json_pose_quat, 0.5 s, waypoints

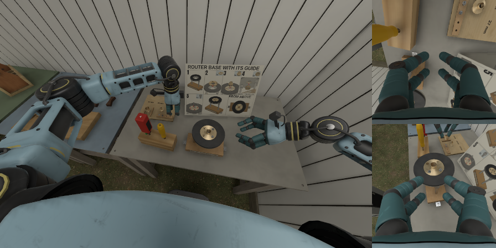R 389 -161 229, 15 81 -57, 98 -18 0, 35, tips 18 -26 130, 19 26 131, -19 25 131, -19 -25 131. L 492 135 172, -2 -1 -100, 99 13 -2, 17, tips 19 17 131, 19 -16 131, -19 -16 132, -19 17 131. Base. Head 10 57. Camera 122 11 650, 53 10 -84, 17 -98 0
{"right": {"position": [0.389, -0.161, 0.229], "rotation": [0.297, -0.681, -0.567, -0.356], "gripper": 0.035, "thumb": [0.018, -0.026, 0.130], "index": [0.019, 0.026, 0.131], "middle": [-0.019, 0.025, 0.131], "ring": [-0.019, -0.025, 0.131]}, "left": {"position": [0.492, 0.135, 0.172], "rotation": [0.003, -0.659, -0.752, 0.009], "gripper": 0.017, "thumb": [0.019, 0.017, 0.131], "index": [0.019, -0.016, 0.131], "middle": [-0.019, -0.016, 0.132], "ring": [-0.019, 0.017, 0.131]}, "base": [0.000, 0.000, 0.000], "head": [0.176, 0.996]}

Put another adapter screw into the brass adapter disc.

{"right": {"position": [0.390, -0.160, 0.229], "thumb": [0.018, -0.025, 0.130], "index": [0.019, 0.025, 0.131]}, "left": {"position": [0.554, 0.219, 0.061], "rotation": [-0.041, -0.699, -0.713, 0.040], "gripper": 0.016, "thumb": [0.019, 0.016, 0.131], "index": [0.019, -0.017, 0.131], "ring": [-0.019, 0.016, 0.132]}, "head": [0.174, 0.995]}
